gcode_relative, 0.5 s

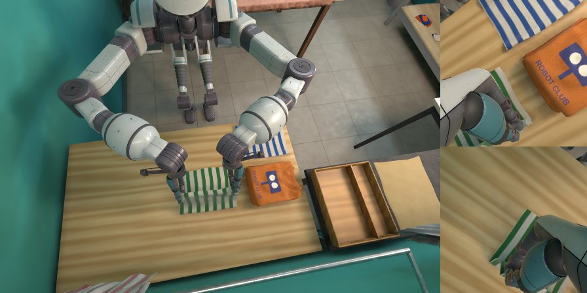R 915 -129 946, 77 0 -64, -64 -1 -77, 0, tips 21 48 154, 31 63 155, 6 61 155. L 911 120 953, 77 1 -64, 64 0 77, 0, tips 15 -48 155, 30 -56 152, 6 -64 154. Base. Camera 1019 5 1814, -33 8 -94, 15 99 3

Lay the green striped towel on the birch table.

T1 G91 G1 X-26.9 Y0.1 Z-29.6 A0.0 B0.0 C0.0 S0.4
T2 G91 G1 X-26.6 Y-0.4 Z-31.8
